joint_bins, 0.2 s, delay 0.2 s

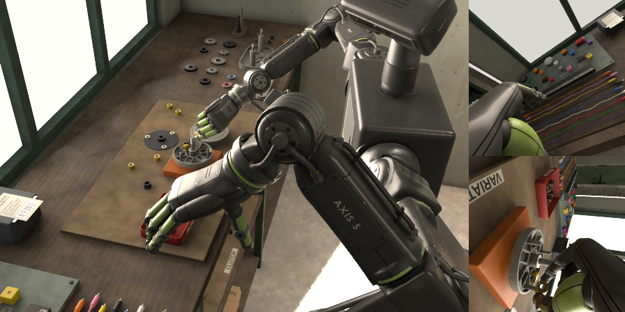R joints 97 84 -126 115 102 -4 -88, 471 -321 103, 75 -11 -65, 15 99 1, 6, tips 16 32 124, 16 61 126, 7 44 68, -10 41 60, -22 41 54. L joints 31 101 17 106 104 -97 19, 326 440 458, 0 0 -100, -100 0 0, 96, tips 15 12 123, 21 -106 124, 4 -106 125, -13 -107 122, -28 -104 102. Torso joints 396. Base. Camera 227 951 976, 9 -80 -59, -99 -12 1

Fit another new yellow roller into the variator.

126 127 129 127 130 129 126 0 128 128 128 128 128 128 128 128 128 128 128 128 128 128 128 128 128 128 128 128 128 128 255 128 128 128 128 128 128 128 128 128 128 128 128 128 128 128 128 128 128 128
